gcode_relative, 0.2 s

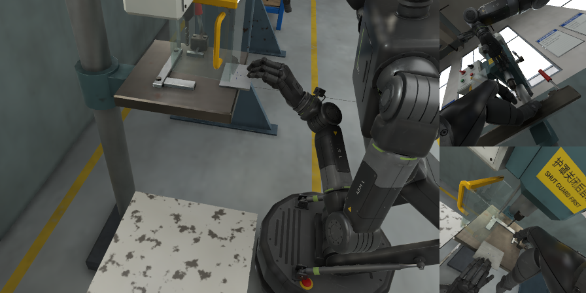R 369 -11 1120, 0 0 -100, 100 0 0, 96, tips 15 -12 123, 21 106 124, 4 106 125, -13 107 122, -28 104 102. L 368 -12 927, 98 -14 -17, -17 2 -99, 29, tips 68 -26 113, 21 -65 125, 4 -75 125, -13 -65 121, -28 -73 109. Camera 327 809 1420, 11 -72 -68, -98 -19 5

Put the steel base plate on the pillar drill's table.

T1 G91 G1 X-0.7 Y-0.3 Z0.2
T2 G91 G1 X-14.7 Y-4.2 Z-4.6 A0.0 B6.2 C0.7 S27.7
T2 M100 (thumb) 5.5 -0.8 -3.1
